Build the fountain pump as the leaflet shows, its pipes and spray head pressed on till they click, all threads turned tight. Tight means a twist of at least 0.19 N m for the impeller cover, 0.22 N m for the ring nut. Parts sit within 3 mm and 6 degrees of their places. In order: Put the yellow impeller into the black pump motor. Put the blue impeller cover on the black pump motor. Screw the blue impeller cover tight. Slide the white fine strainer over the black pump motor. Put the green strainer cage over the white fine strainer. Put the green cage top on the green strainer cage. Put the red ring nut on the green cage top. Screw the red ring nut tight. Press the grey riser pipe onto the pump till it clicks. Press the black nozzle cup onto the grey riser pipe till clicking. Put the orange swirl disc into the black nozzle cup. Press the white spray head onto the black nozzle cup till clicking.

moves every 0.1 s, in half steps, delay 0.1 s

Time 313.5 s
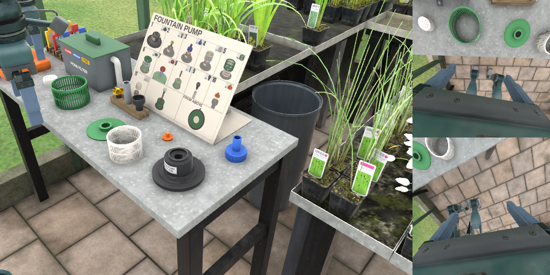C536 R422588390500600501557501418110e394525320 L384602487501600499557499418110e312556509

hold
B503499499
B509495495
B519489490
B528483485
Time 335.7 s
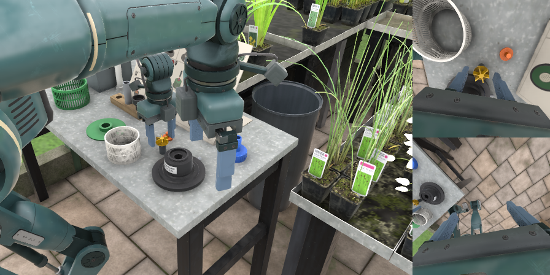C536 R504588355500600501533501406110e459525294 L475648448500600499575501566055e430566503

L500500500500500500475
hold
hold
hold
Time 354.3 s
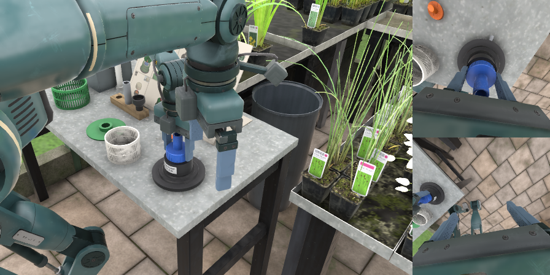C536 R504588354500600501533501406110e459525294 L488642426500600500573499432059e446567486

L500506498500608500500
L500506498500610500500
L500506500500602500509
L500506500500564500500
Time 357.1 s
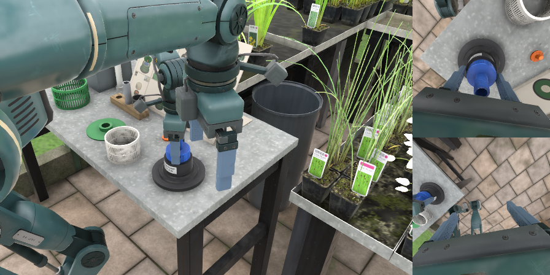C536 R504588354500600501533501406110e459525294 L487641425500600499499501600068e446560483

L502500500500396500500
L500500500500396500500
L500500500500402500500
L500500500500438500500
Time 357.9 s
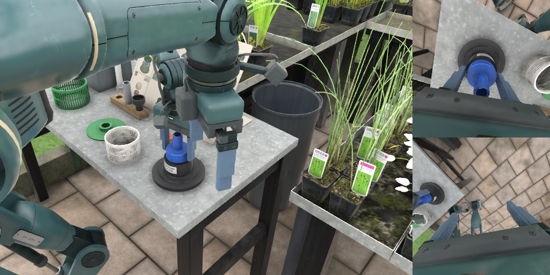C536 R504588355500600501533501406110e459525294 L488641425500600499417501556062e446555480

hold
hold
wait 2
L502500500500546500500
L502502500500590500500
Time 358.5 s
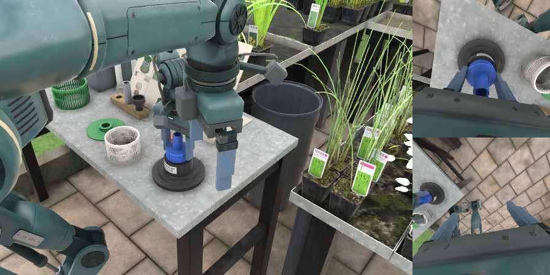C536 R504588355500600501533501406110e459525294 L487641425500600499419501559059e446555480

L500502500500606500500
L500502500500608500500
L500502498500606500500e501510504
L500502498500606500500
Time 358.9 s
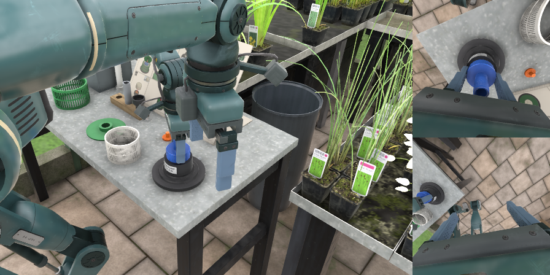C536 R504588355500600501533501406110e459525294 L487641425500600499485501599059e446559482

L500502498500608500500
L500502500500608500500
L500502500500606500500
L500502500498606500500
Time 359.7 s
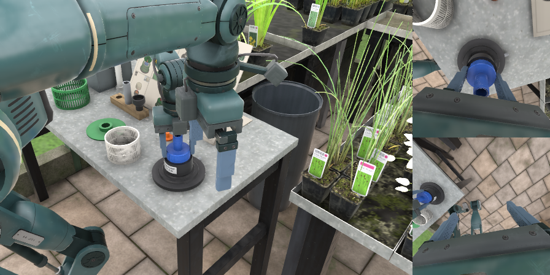C536 R504588354500600501533501406110e459525294 L487642425500600499600500501059e446564485

L500502500500606500500
L500504500500606500500
L500506500500606500500
L500506500500606502500
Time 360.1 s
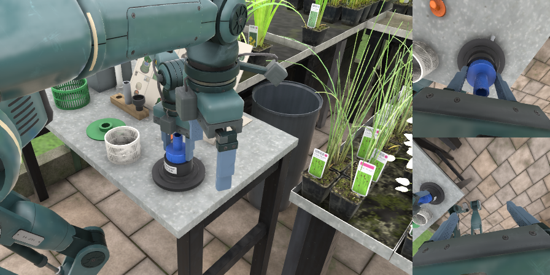C536 R504588354500600501533501406110e459525294 L487642425501600499570499429059e446567486

L500508500500608502500e502504498
L500508500500608500500
L500510500500606500500
L500510500500606502500
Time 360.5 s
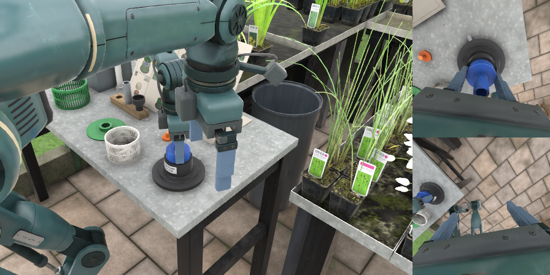C536 R504588354500600501533501406110e459525294 L487642425501600499508499400059e445567486

L500512500500608502500
L502512500500602500500
L500508500500568500500
L498506500500528500505
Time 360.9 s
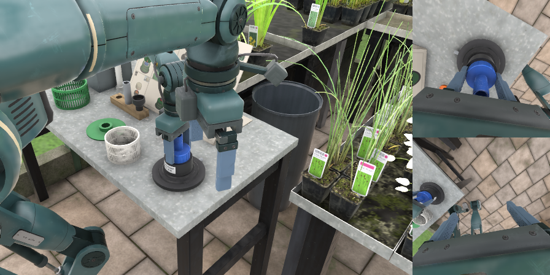C536 R504588354500600501533501406110e459525294 L488643425500600499440500420059e446570486

L500504500500508500504
hold
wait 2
L500504500500502500510
L500504500500502500509
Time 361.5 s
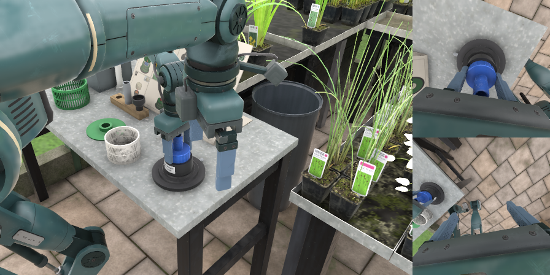C536 R504588354500600501533501406110e459525294 L488643425500600499436500423059e446570486

hold
hold
L500488500
L500466500
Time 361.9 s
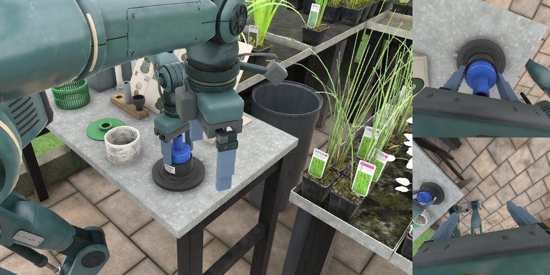C536 R504588354500600501533501406110e459525294 L488643425500600499435500424068e446570486

L494454503500498500500
L487456506500492500500e488470512
L470464516500484500500e479468521
L447470526500476500500
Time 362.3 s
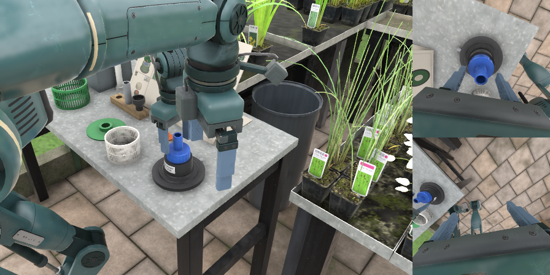C536 R504588355500600501533501406110e459525294 L486634426501600499438500421068e444566488

L430478534500470500500
L423486539500466502500
L419496542500466502540
L417504542500466500540
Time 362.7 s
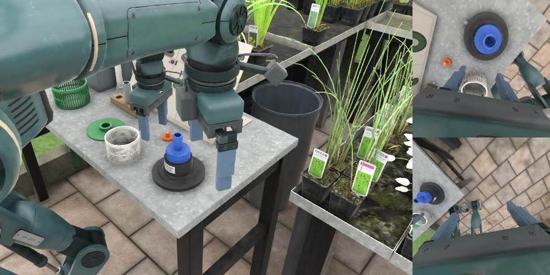C536 R504588355500600501533501406110e459525294 L470630434500600500458500409068e434561498

L419512540500468500540
L421520538500468502532
L434528532500470502500
L455534523500478502500
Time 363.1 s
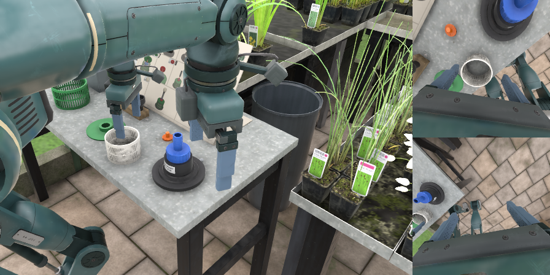C536 R504588355500600501533501406110e459525294 L453633443501600500482500402101e421562508

L477530511500488502500e486512512
L492514503500494500500e496500503
hold
L500500500
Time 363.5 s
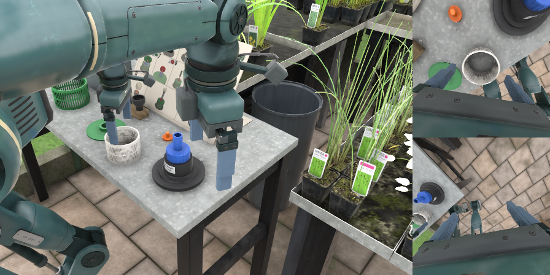C536 R504588354500600501533501406110e459525294 L448638445501600500491500400110e416564512

hold
L500512500
L500532502
L500544502
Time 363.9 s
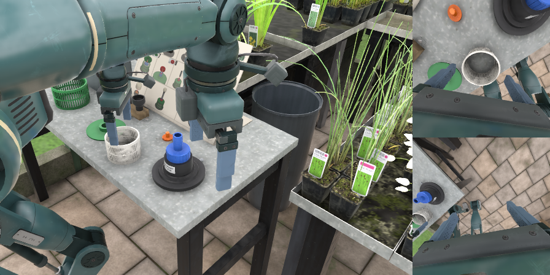C536 R504588354500600501533501406110e459525294 L448641446500600500491500400110e417566512

L500544500
L500532500
L500514500
hold
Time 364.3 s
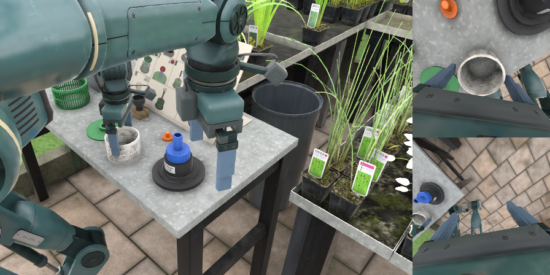C536 R504588355500600501533501406110e459525294 L449648446500600500491500400110e418570511

L500500500
L500500500500500500480
hold
hold
hold
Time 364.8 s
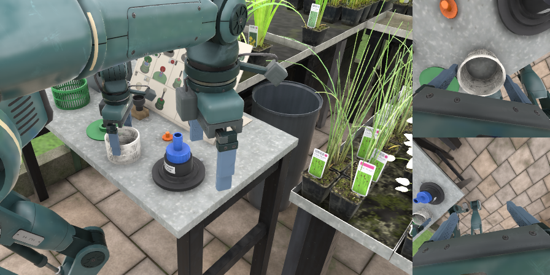C536 R504588355500600501533501406110e459525294 L448648446501600500491500400098e418570511

hold
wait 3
L504466497500498500500
L508432497500496500500
L519414491500492500500e499452492
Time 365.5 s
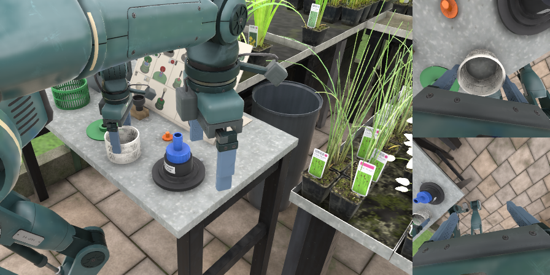C536 R504588355500600501533501406110e459525294 L449645446500600500491500400092e418569511

L530412486500486500500e510448482
L544414480500482500500e521452475
L553420474500482500500e530458469
L564430468500478500500e541462460
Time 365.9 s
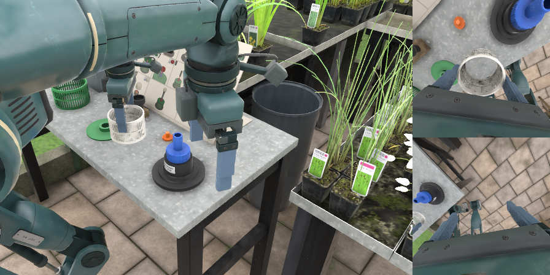C536 R504588354500600501533501406110e459525294 L455626443501600500501500400092e419558508

L571442463500476500500e548468453
L577452461500474500500e551474448
L581462460500472500500e552480444
L581480460500470500500e552488442
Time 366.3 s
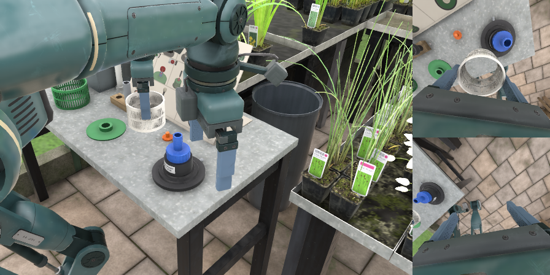C536 R504588354500600501533501406110e459525294 L470613435500600500518499402092e429551498

L579496462500470498500
L557512474500478498500
L534524485500486498500
L515520494500492498500
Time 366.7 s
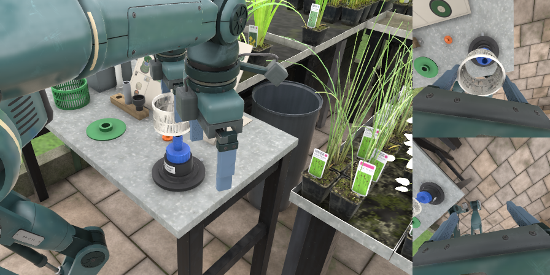C536 R504588354500600501533501406110e459524294 L486611426500600499539499408092e441551486

hold
hold
hold
L500506500
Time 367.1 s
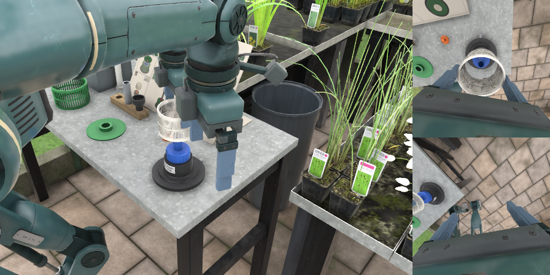C536 R504588355500600501533501406110e459525294 L487613426501600499541499409092e441551486

L500516500498500502500
L498534500
L500552500
L500566500
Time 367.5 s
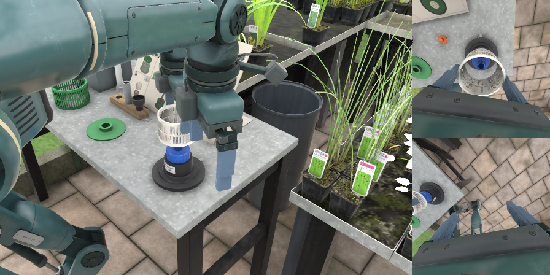C536 R504588355500600501533501406110e459525294 L487619426500600499541499409092e442553486

L498572498
L498576500e512532496
L500574500e511530494
L500564500e509526495
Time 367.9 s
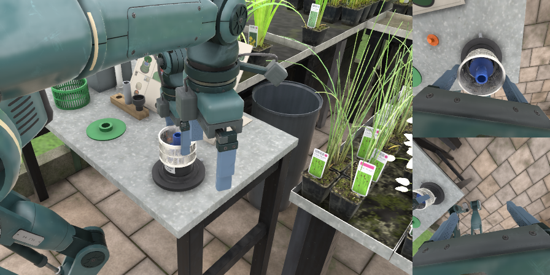C536 R504588355500600501533501406110e459525294 L487635426499600499541499409092e444560486

L500550500500500500510e508526497
L500528500e504516499
hold
hold
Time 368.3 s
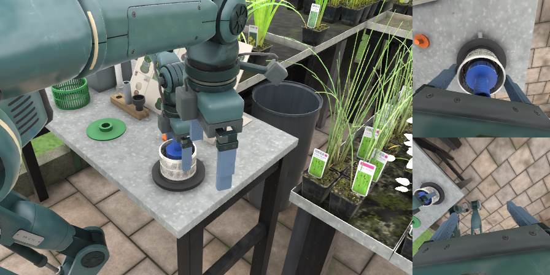C536 R504588355500600501533501406110e459524294 L487644426500600499542499409102e446566485

hold
hold
L500476500
L500450500
L500424500
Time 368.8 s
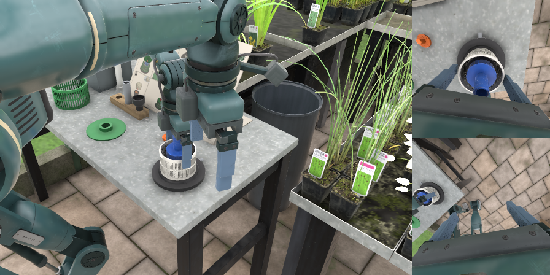C536 R504588355500600501533501406110e459524294 L487640425500600499541499409102e446565485

L500408502
L493406509500496500500
L481416521500490500500
L463432540500484500500e453458537
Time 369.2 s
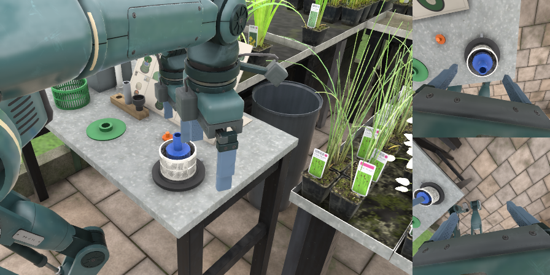C536 R504588354500600501533501406110e459524294 L485619428500600499545499410102e440554489

L446446556500482500500
L435462568500480502500
L430474573500478502460
L426486577500478500460
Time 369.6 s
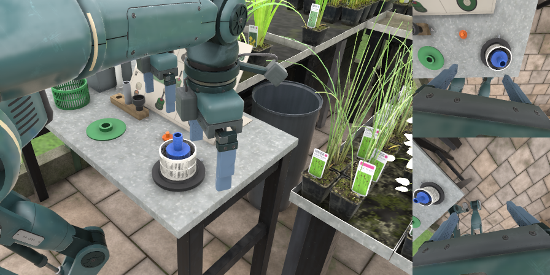C536 R504588355500600501533501406110e459525294 L474610440500600499556499417101e429549498

L424496578500480500460e406508560
L425502580502480502460e401514555
L425506580502480502460e398526549
L426510577500480502460e393536544
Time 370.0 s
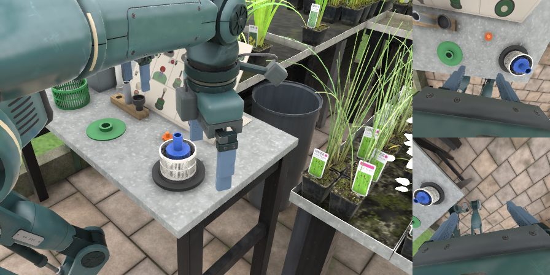C536 R504588354500600501533501406110e459525294 L458609457501600499568499427065e408551511

L424514578500480502463
L427518579500480502500
L427520579500480502500
L426522577502480502500
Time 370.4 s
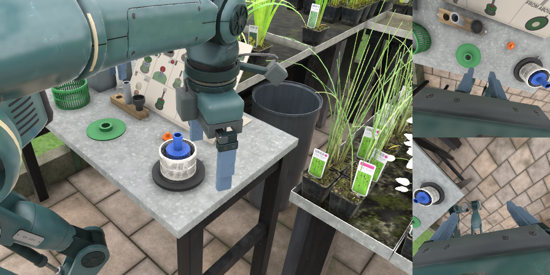C536 R504588354500600501533501406110e459525294 L442612475501600499578499438029e384561519

L426526577502480500500
L428528577502480500500
L428532577500480502500
L428536575500480502500e405570457
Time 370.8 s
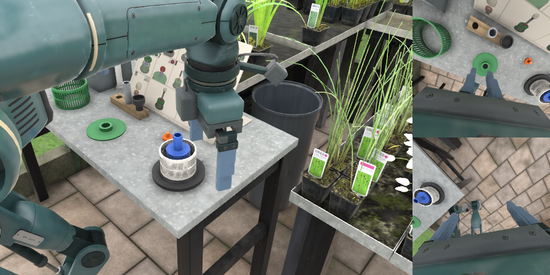C536 R504588355500600501533501406110e459525294 L424619494501600499588499452024e353581516

L430540575502480502500e416560452
L432546573502480502500e418532447
L435550570502478502500e424508448
L448554556502482502500e443506458
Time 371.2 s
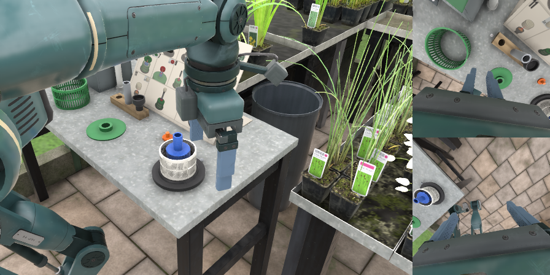C536 R504588355500600501533501406110e459525294 L409628509501600500594499467024e335589504

L465554539500486502500e468510472
L483534521500492500500
L495512505
L500502500
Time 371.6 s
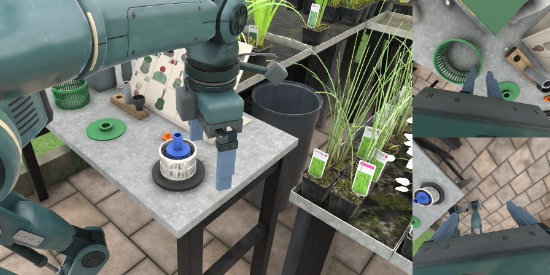C536 R504588355500600501533501406110e459525294 L404636515501600500596499473024e330591500

hold
hold
hold
L500512500
L500526500
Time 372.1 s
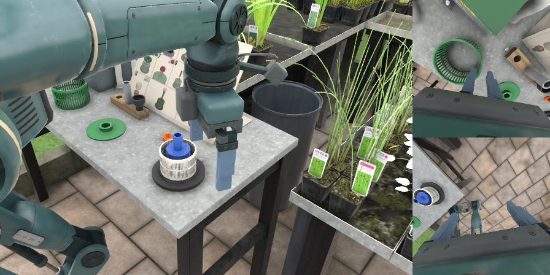C536 R504588354500600501533501406110e459525294 L404636515501600500596499473024e330591500

L498530500
L498526500
L500514498
hold
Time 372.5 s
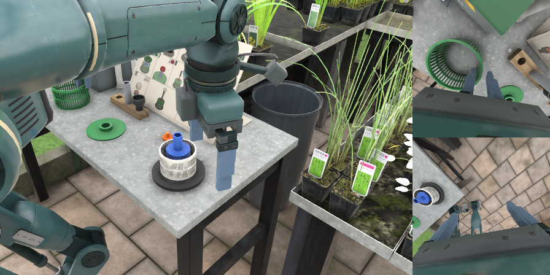C536 R504588355500600501533501406110e459525294 L404642515500600500596499473024e329590500

L500500500
L500500500500500500476
hold
hold
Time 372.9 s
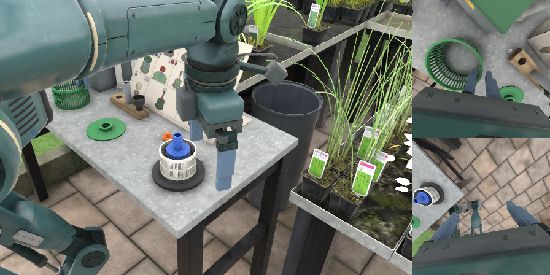C536 R504588355500600501533501406110e459525294 L404642514501600500596499473010e329590500

hold
hold
hold
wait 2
L505468495
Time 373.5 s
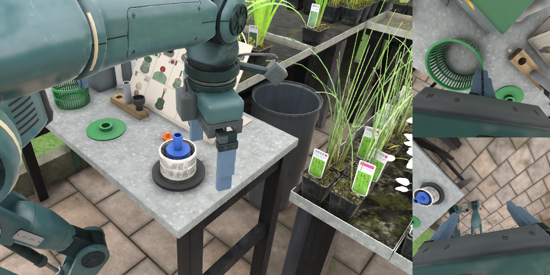C536 R504588355500600501533501406110e459525294 L404642514501600500596499473002e329590500

L514438488e516500514
L530426473e532496528
L545426459e550484541
L555434448e560474548
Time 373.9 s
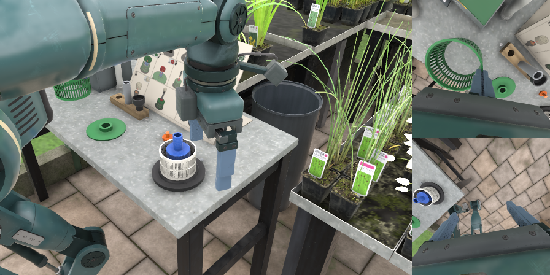C536 R504588355500600501533501406110e459525294 L409629510501600500596499473002e333590503

L560442441e574466550
L566450440e580460549
L568458438
L569462435
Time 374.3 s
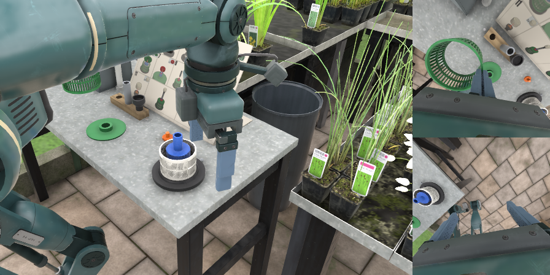C536 R504588355500600501533501406110e459525294 L424616495500600500596500473002e354579516

L571464433
L571468433
L573472433
L573474431
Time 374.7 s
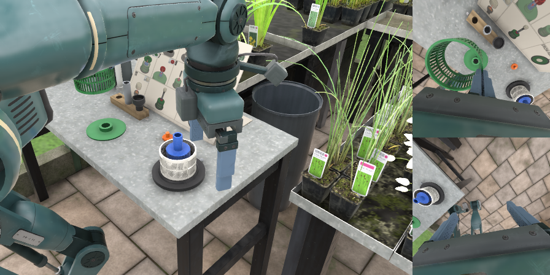C536 R504588355500600501533501406110e459525294 L438610482500600500596500473002e371570520

L573476431
L573478431e604450477
L573480431
L575482433
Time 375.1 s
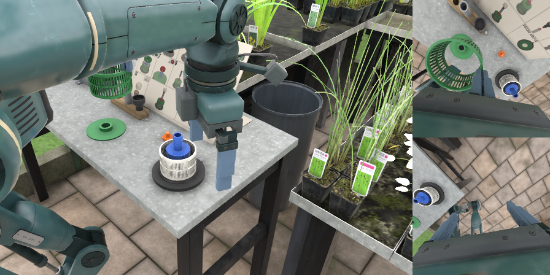C536 R504588355500600501533501406110e459525294 L454604467500600500596500473002e395559518

L575486431
L575488431
L575488431e585474443
L575492431e580478438
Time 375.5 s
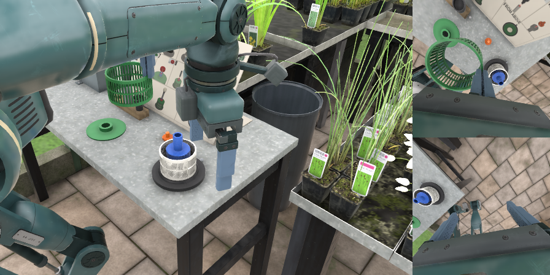C536 R504588355500600501533501406110e459525294 L470601451500600499596500473002e416552508

L575496431e575484434
L575500431
L575502431
L573510431
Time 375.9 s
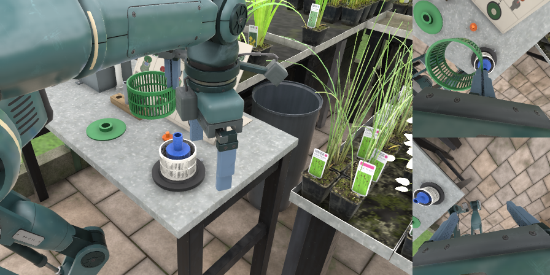C536 R504588355500600501533501406110e459524294 L486601435500600499596500473002e433548493

L569518435
L554530454
L534534473
L516522488
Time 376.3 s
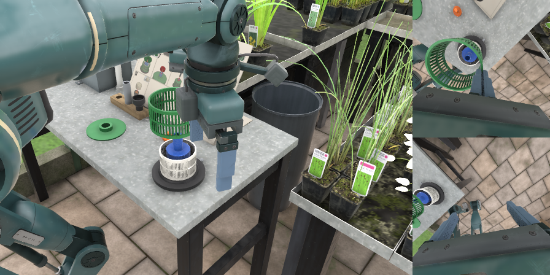C536 R504588354500600501533501406110e459524294 L499606422500600499596500473002e446551478

L506508497
hold
L498500502
hold
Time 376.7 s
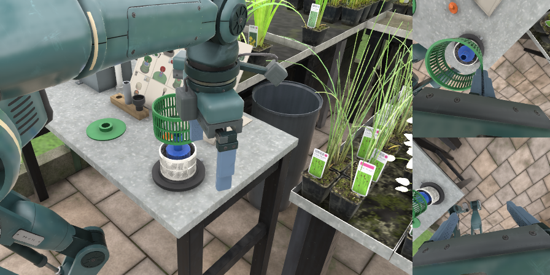C536 R504588355500600501533501406110e459524294 L501608421500600499596499473002e447553476

L498506502
L499514504
L500528502
L500542500
L500552500
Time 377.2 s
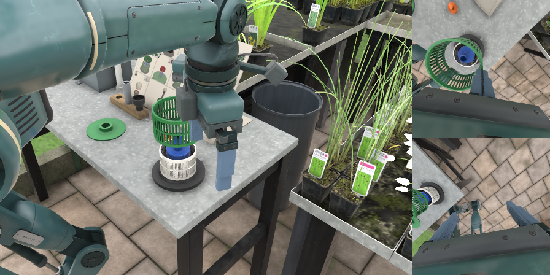C536 R504588355500600501533501406110e459524294 L501611422500600499596499473002e448555477

L500556500
L500558500e506520499
L500558500
L500558500
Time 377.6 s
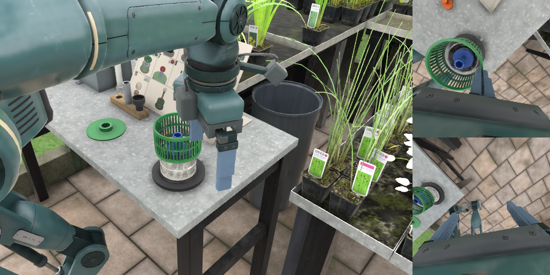C536 R504588355500600501533501406110e459525294 L501625422500600499596499473002e449561477

L498556500
L498550500
L500540498500500500511
L500522500
